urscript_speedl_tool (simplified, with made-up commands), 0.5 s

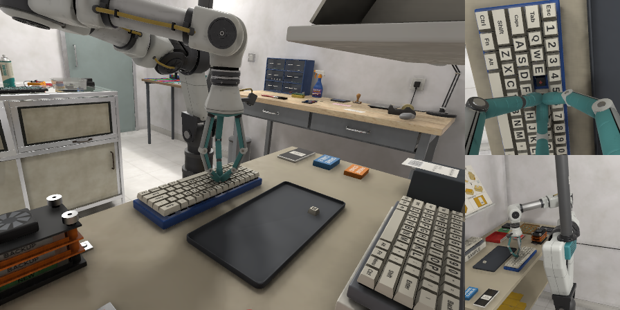R -12 252 579, 0 100 0, 20 0 -98, 0, tips 0 -6 200, 5 3 200, -6 3 200. Base. Camera 300, 2 33 95, 100 -7 0

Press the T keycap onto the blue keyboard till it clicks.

speedl(in_tool([0.000, -0.002, 0.019, 0.00, 0.00, 0.00]), a=5)
rq_move(255)
set_thumb([0.000, 0.000, 0.000])
set_index([0.000, 0.000, 0.000])
set_middle([0.000, 0.000, 0.000])
set_base([0.000, 0.000, 0.000])
